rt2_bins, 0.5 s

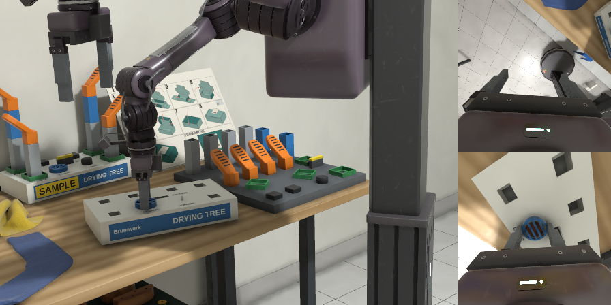R 496 -63 74, 1 0 -100, 40 -92 1, 51. L 336 388 433, 0 0 -100, 0 -100 0, 110. Base. Camera -279 1340 616, 35 -90 -26, -93 -36 -4

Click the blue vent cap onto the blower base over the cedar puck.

0 127 128 130 128 128 128 103 127 128 128 128 128 128 0 128 128 128
